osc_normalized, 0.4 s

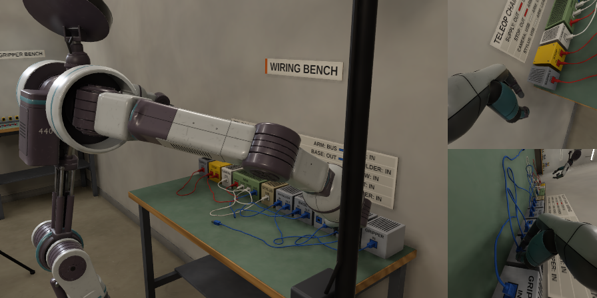R 767 -481 54, 72 1 -70, 1 100 2, 1, tips 23 43 153, 24 73 154, 9 56 78. L 756 581 204, 21 32 -92, -83 56 0, 14, tips 21 -34 153, 23 -83 155, 9 -54 93. Base. Camera -369 -1276 739, 58 77 -27, 80 -60 -2

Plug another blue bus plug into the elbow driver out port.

[0.043, -0.001, 0.002, 0.000, 0.000, 0.000, 0.99, -0.008, -0.006, 0.002, 0.000, -0.008, 0.000, 0.000, 0.000, 0.000, 0.000, 0.000, 0.000, 0.000, 0.000, 0.000, 0.76, 0.000, 0.000, 0.000, 0.000, 0.000, 0.000, 0.000, 0.000, 0.000, 0.000, 0.000, 0.000]
